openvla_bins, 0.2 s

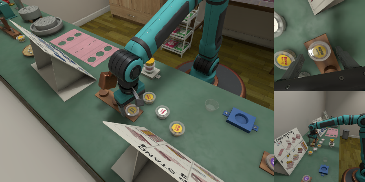R -21 68 658, 6 65 76, -77 52 -38, 80. Camera 585, -6 -65 -76

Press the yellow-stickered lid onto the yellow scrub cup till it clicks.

129 133 133 128 128 128 186
